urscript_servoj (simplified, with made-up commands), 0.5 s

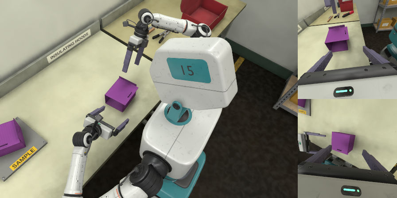R joints 107 65 -87 102 -59 91 39, 424 -240 182, -2 42 -91, 4 -91 -42, 128. L joints 41 51 -49 127 -86 52 -31, 358 0 80, 4 -86 -50, -100 -4 0, 128. Torso joints 378. Base. Camera -4 467 1077, 22 -53 -82, -85 -51 10
right: servoj([1.8744, 1.1315, -1.5269, 1.7789, -1.0274, 1.5817, 0.6836])
right: rq_move(0)
left: servoj([0.7162, 0.8859, -0.8603, 2.2191, -1.5014, 0.9113, -0.5466])
left: rq_move(0)
set_torso([0.378])
set_base([0.000, 0.000, 0.0000])

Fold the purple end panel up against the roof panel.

halt
